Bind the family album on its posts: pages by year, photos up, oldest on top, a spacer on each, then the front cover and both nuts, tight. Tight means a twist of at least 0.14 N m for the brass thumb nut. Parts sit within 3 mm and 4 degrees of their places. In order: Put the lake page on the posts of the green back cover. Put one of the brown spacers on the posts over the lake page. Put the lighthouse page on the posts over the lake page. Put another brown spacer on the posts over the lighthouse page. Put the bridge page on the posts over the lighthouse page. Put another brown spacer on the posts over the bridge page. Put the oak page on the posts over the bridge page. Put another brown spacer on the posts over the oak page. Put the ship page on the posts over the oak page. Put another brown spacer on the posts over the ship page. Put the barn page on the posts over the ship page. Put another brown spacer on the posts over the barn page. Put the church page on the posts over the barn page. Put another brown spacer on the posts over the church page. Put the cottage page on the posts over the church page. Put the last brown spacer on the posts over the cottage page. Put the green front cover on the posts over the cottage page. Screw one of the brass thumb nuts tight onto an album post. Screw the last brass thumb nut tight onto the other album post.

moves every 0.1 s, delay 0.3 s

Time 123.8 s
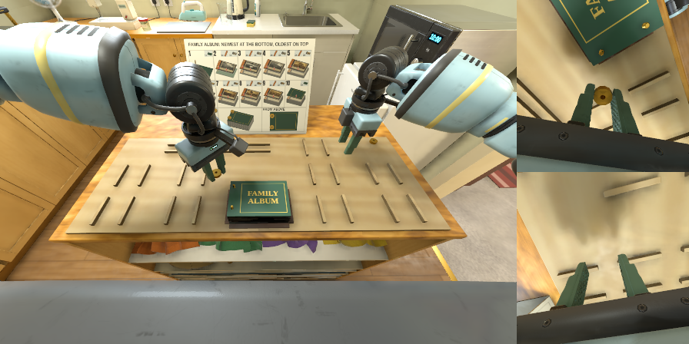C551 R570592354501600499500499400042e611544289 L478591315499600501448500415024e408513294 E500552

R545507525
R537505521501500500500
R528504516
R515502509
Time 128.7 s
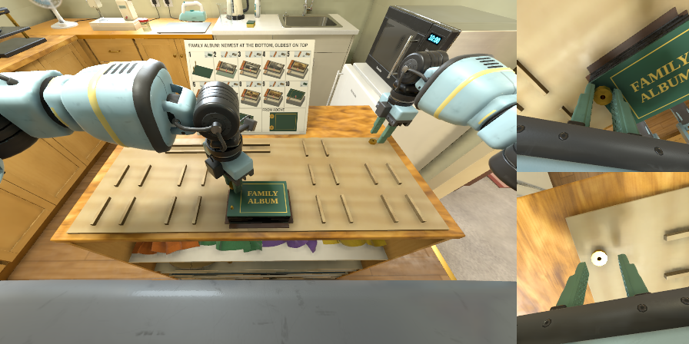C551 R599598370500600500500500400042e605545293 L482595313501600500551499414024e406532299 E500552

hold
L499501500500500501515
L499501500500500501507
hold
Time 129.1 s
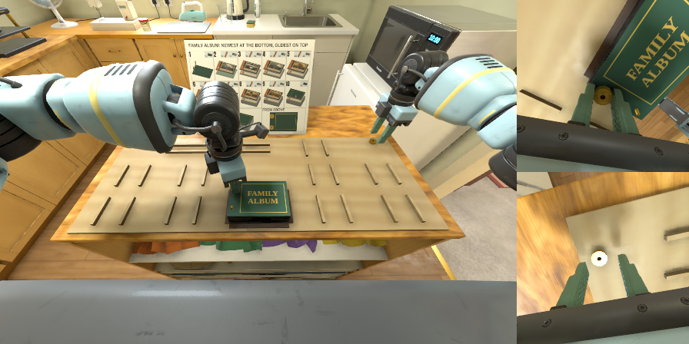C551 R599598370500600500500500400042e605545293 L482595313501600500533499406024e406532299 E500552

hold
L500499500501487500500e501496500
L500499500501464500500
L500499500500448499500e500493499
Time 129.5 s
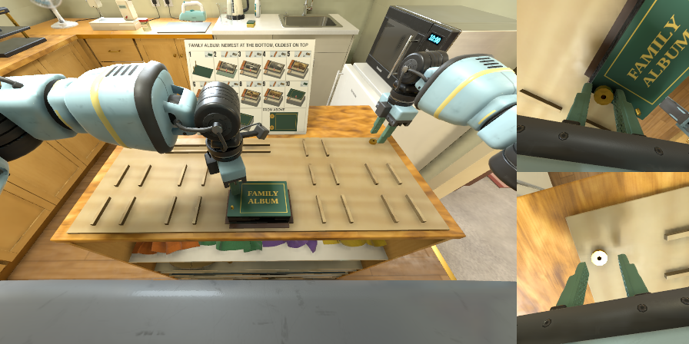C551 R599598370500600500500500400042e605545293 L482596313500600500533500406031e407532299 E500552

L501498500500443499500
L500499500500443499500
L500500500500443499500
L500500501500443500500e500493499
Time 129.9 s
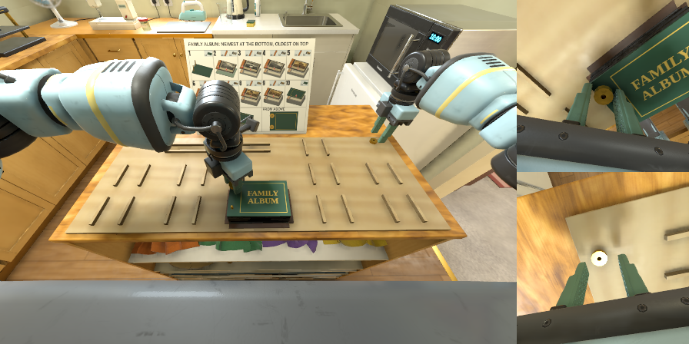C551 R599597370500600500500500400042e605545292 L482595313500600500578500438031e407529299 E500552

L500500500500443500500
L500499500500442499500
L500500499500442499500
L500500500500442500500e502495500
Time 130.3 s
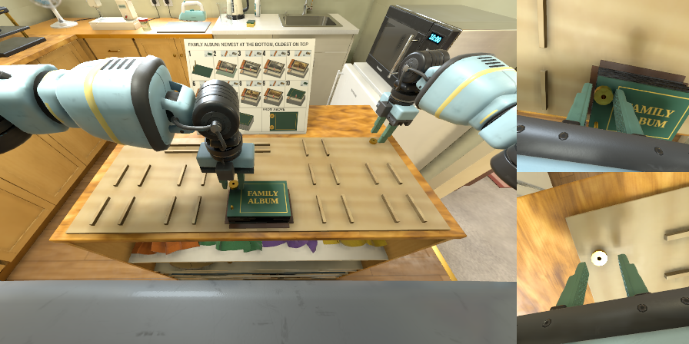C551 R599597370500600500500500400042e605545293 L482595313500600500598500518031e407527299 E500552

L500500500500443500500
L500500500500443499500e502493499
L500499500500443499500
R500500500 L500500500500443500500
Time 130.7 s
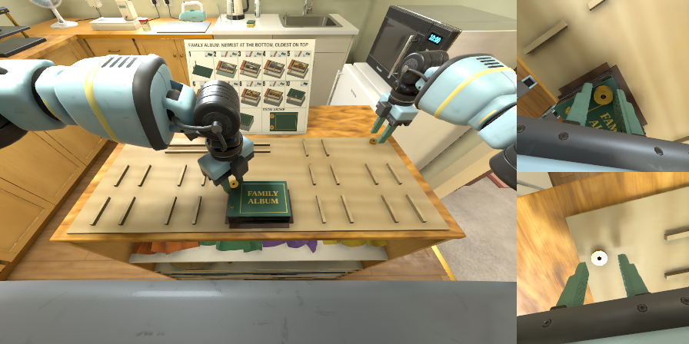C551 R599597369500600500500500400042e605545292 L482594313500600500550500586031e408525298 E500552

L500500500500442500500e502494500
L500500500500442499500
L500500500500442499500e501492498
L500500500500441500500
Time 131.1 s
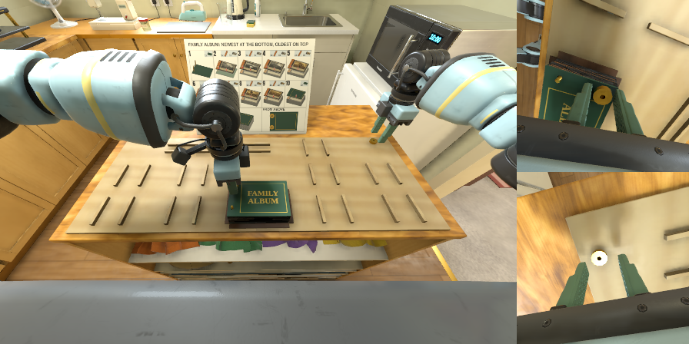C551 R599597370500600500500500400042e605545293 L482594313500600500468500595031e408523298 E500552

L500500500500440500500
L501500500500440500500e502490498
L500500500500440500500
L500500500500440500500
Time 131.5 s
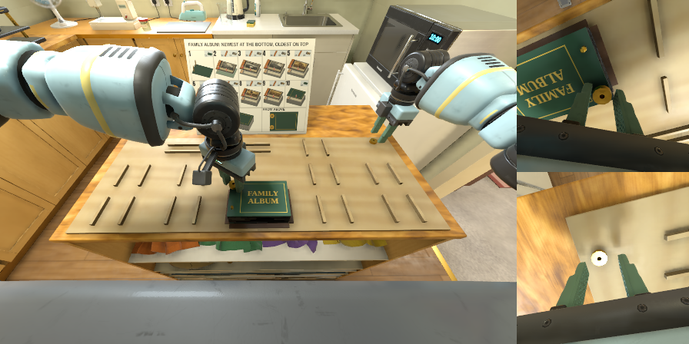C551 R599597370500600500500500400042e605545293 L482594313500600500407500536031e409520297 E500552

L500500500500439499500
L500500500500440500484e503488497
L500499500500458500500
L500500500500482500500
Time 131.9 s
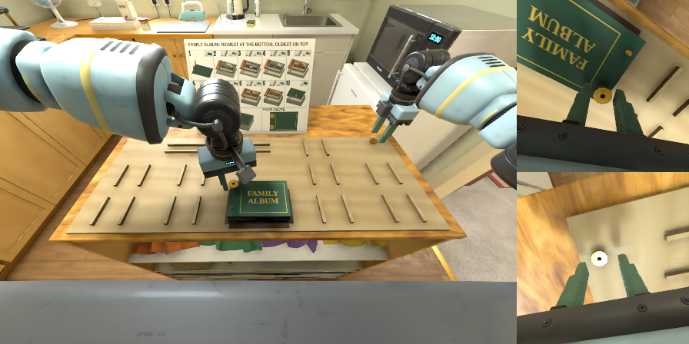C551 R599597370500600500500500400042e605545293 L482595313500600500414500449031e410516296 E500552

hold
hold
L500500500500518500492
L500500500500543500500
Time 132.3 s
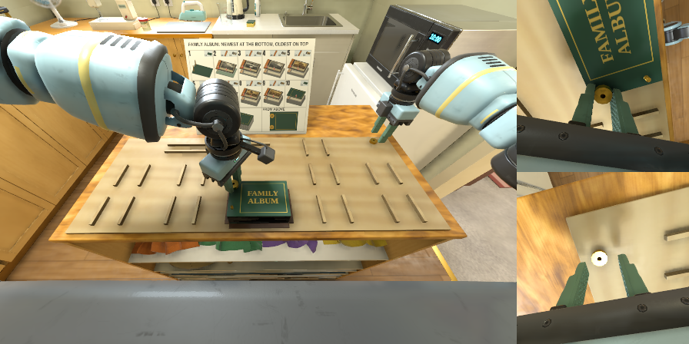C551 R599597370500600500500500400042e605545292 L482594313500600500449500414022e411513296 E500552

L500500500500557500500
L500500500500560501500e497508502
L500500500500560501500
L500500499500560501500
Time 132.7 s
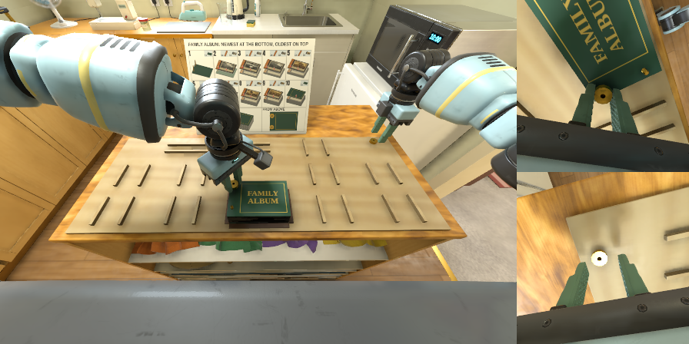C551 R599597370500600500500500400042e605545292 L482594313500600500413500452022e410517297 E500552

L500500499500560500500e497507501
L500500499500560501500
L499500499500561501500
L499500499500560501500e498506501
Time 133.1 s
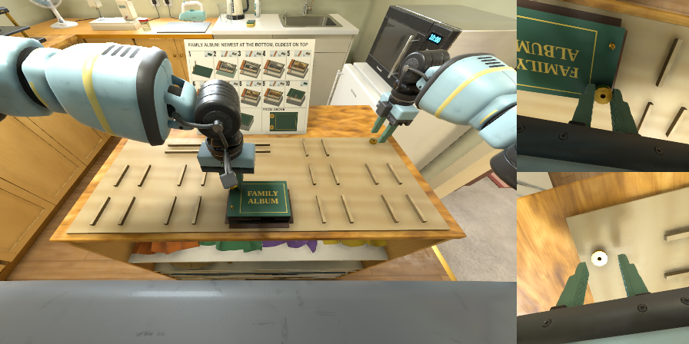C551 R599597370500600500500500400042e605545293 L482595313500600500404500527022e409520297 E500552

L499500500500559501500
L499500500500558501500
L499500500500558501500e500505501
L499500500500558501500
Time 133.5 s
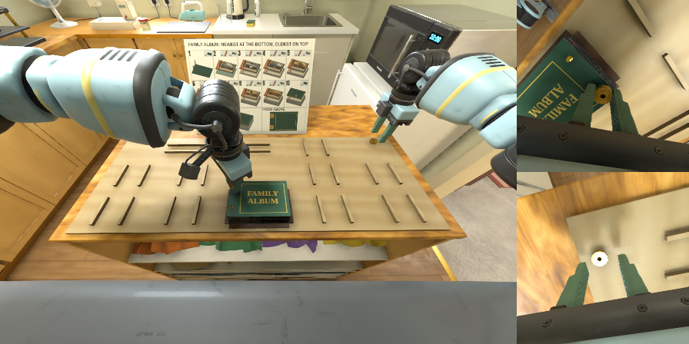C551 R599597370500600500500500400042e605545292 L482594313500600500461500592022e408523298 E500552

L499500500500557501500
L499500500500557501500e498503500
L499500500500557501500
L499500500500558501500
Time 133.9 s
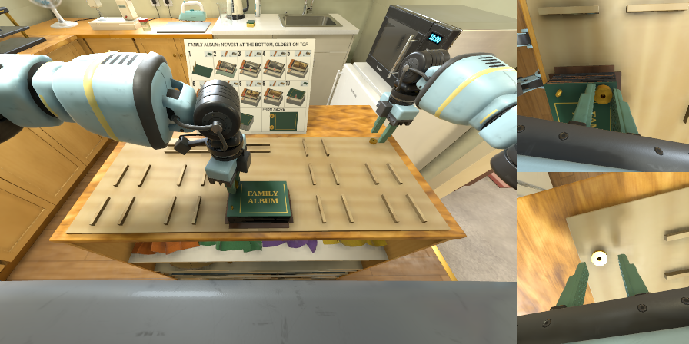C551 R599597370500600500500500400042e605545293 L482595313500600500554500584022e407526298 E500552

L499500501500558501500
L499500501500558501500e498502500
L499500501500557501500
L499500501500557501500
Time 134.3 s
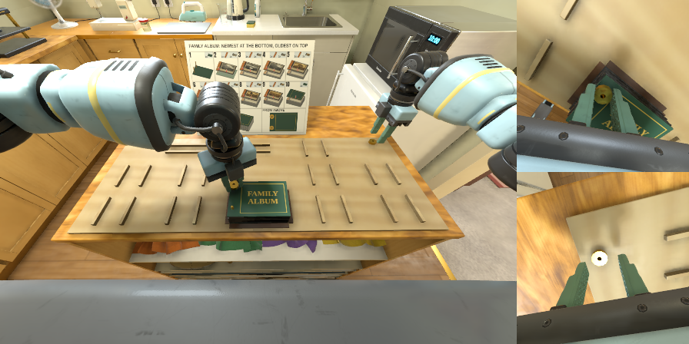C551 R599598370500600500500500400042e605545293 L482595313500600500599500514022e407529299 E500552

L499500501500557501500
L500500501500558501500e501502501
L500500501501554501500
L500500500501534500500
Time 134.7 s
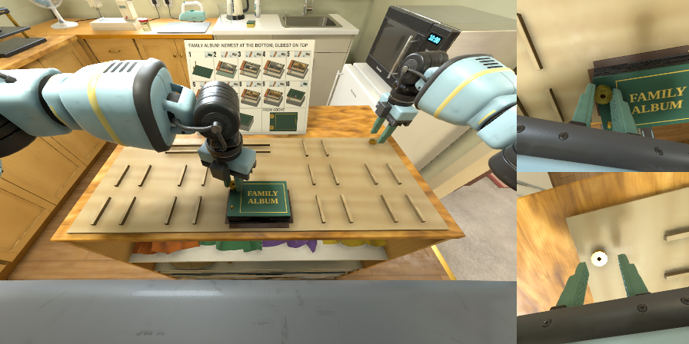C551 R599598370500600500500500400042e605545293 L482595313500600500582499443022e406531299 E500552

L500500500500512500500
hold
hold
L500500500500500500514
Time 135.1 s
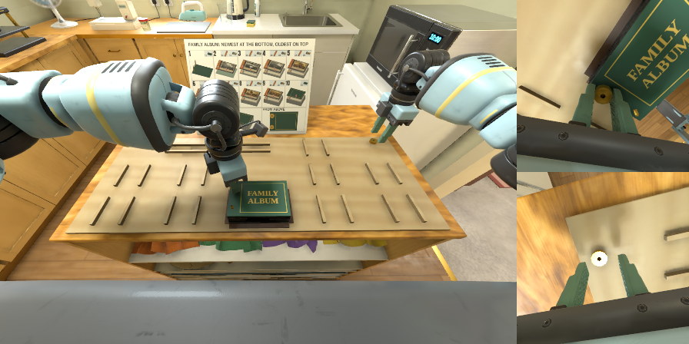C551 R599597370500600500500500400042e605545293 L482595313500600500534500406022e406531299 E500552

L500500500500500500509
hold
hold
L500500500500496500500
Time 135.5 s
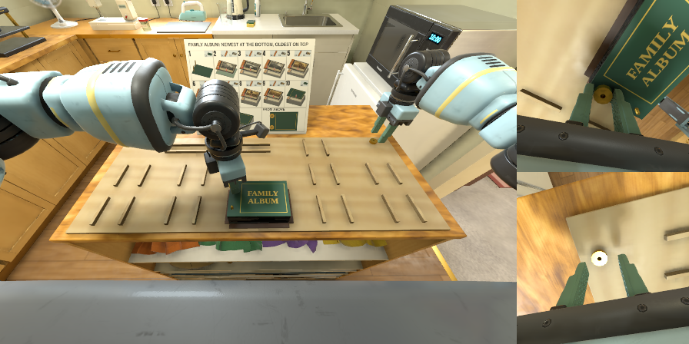C551 R599597370500600500500500400042e605545293 L482595313500600500533500406031e406531299 E500552

L500500500500476500500
L500500500500455500500e502496500
L500500500500445500500
L500500500500443500500e500493499
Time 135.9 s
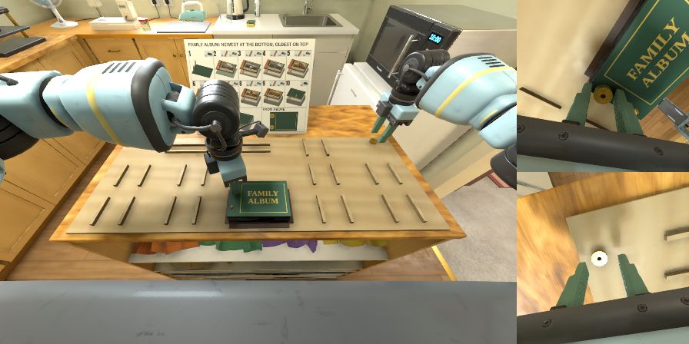C551 R599597370500600500500500400042e605545293 L482595313500600500555500416031e406531299 E500552

L500500500500442499500
L500500501501442499500
L500501500500442500500
L500500500500443500500e503494500
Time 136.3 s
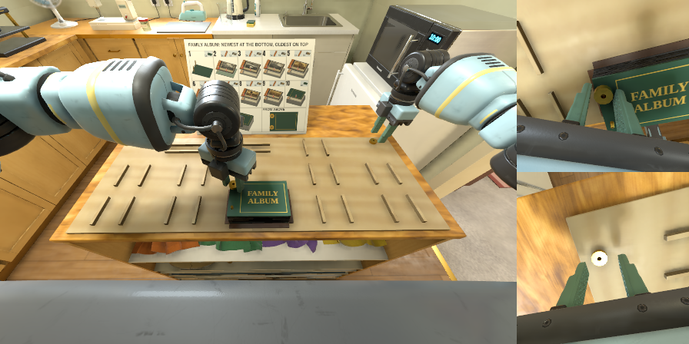C551 R599597370500600500500500400042e605545293 L482595313500600500597500475031e407529299 E500552

L500499500500443500500
L500499500500442499500
L500500500500442499500e501494499
L500501500500443500500
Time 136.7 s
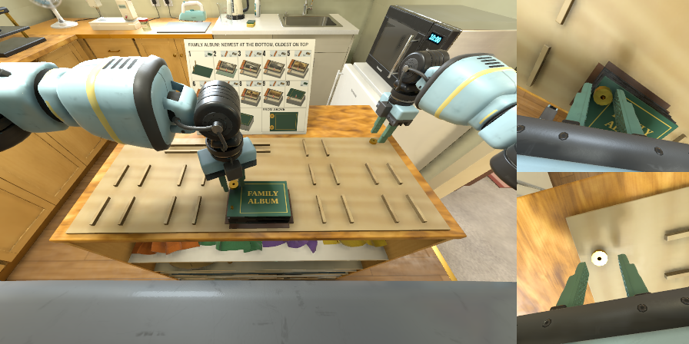C551 R599597370500600500500500400042e605545293 L482594313500600500575500566031e407527298 E500552

L500500500500443500500
L500500500500442499500e502493499
L500499500501443499500
L500499500500443500500
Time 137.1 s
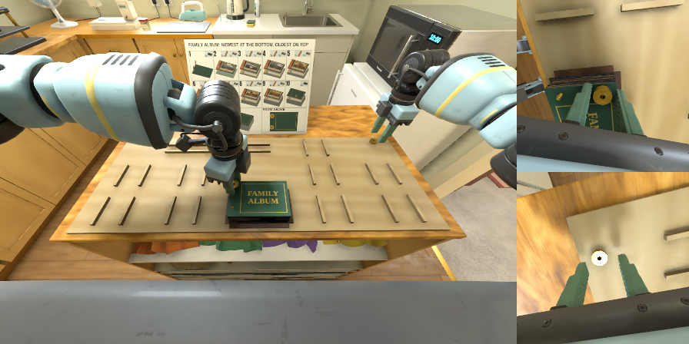C551 R599597370500600500500500400042e605545293 L482595313500600500510500599031e408525298 E500552

L500500500500442500500
L500500500500441500500e503493499
L500500500500440499500
L500500500500440499500
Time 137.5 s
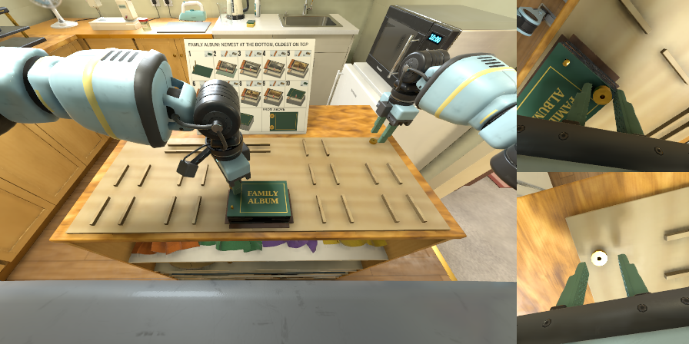C551 R599597370500600500500500400042e605545293 L482595313500600500424500565031e408522298 E500552

L500500500500440500500e504489498
L501500500500440500500
L500500500500440500500
L500500500500439500500
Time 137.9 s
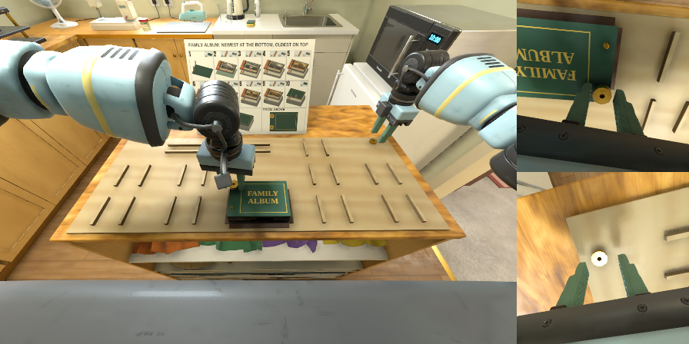C551 R599597370500600500500500400042e605545293 L482595313500600500400500492031e409518297 E500552

L500500500500446500484
L500500500500469500500
hold
hold
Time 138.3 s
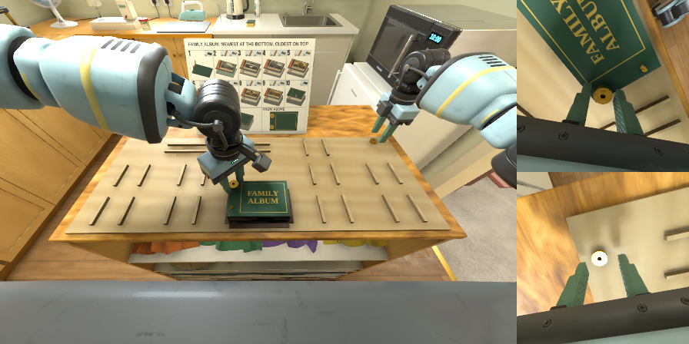C551 R599597370500600500500500400042e605545292 L482594313500600500446500416023e411515296 E500552

L500500500500508500500
L500500500500530500492e498501500
L500500500500550500500
L500500499500559500500
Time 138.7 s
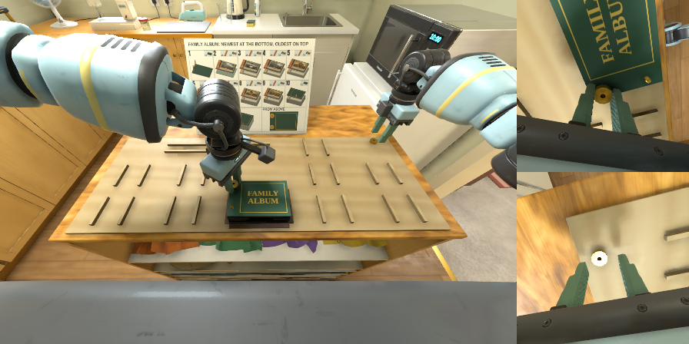C551 R599597370500600500500500400042e605545292 L482594313500600500440500420022e411515296 E500552

L500500499500560500500
L500500500500561501500e499508502
L500500500500560501500
L500500500500560501500
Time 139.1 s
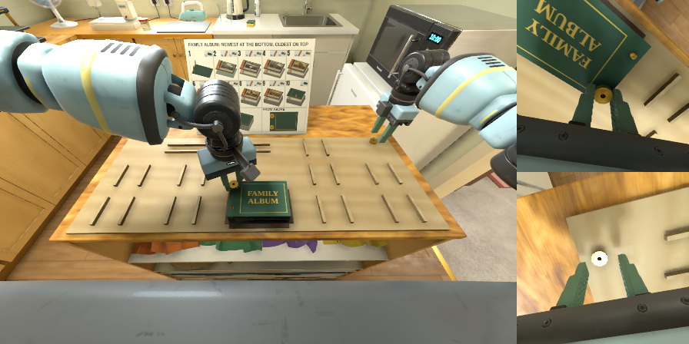C551 R599597370500600500500500400042e605545292 L482595313500600500402500483022e409519297 E500552

L500500500500561501500e497506501
L499500499500561501500
L499500500500560501500e499506501
L499500500500559501500
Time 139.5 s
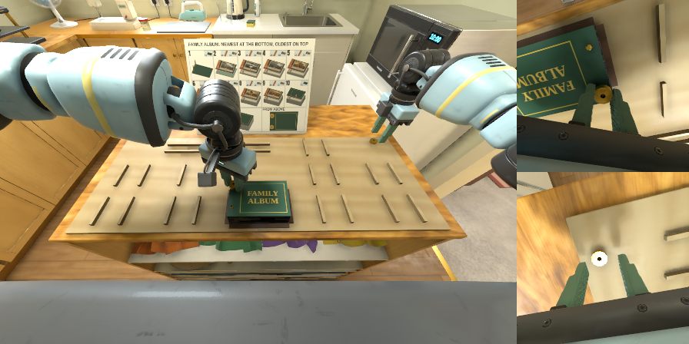C551 R599597370500600500500500400042e605545292 L482595313500600500425500566022e409522298 E500552

L499500500500558501500e500505501
L499500500500557501500
L499500500500558501500e498502500
L499500500500558501500
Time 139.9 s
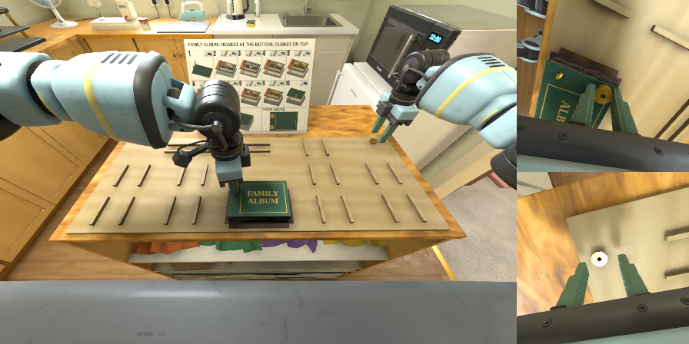C551 R599597370500600500500500400042e605545293 L482595313500600500503500600022e408525298 E500552

L499500500500557501500
L499500500500557500500
L499500501500557500500e499502500
L499500501500557501500
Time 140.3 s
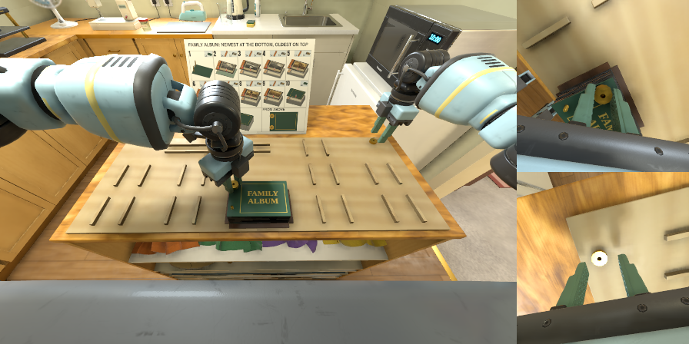C551 R599597370500600500500500400042e605545293 L482595313500600500578500563022e407527299 E500552

L499500501500557501500
L499500501500558501500
L499500501500558501500e499501500
L499500501501557501500
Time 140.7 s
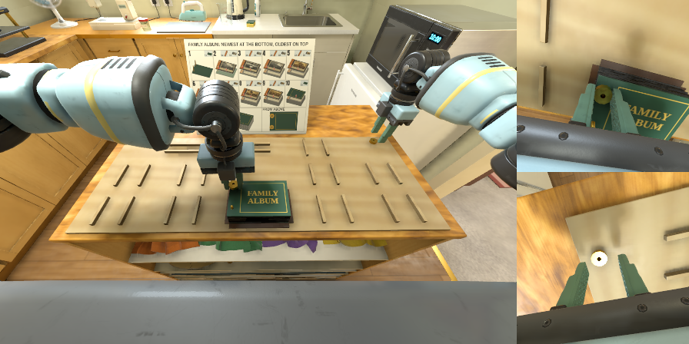C551 R599597370500600500500500400042e605545293 L482595313500600500598499482022e407529299 E500552

L500501501501557501500
L500501501500545501500
L500500500500522500500
hold
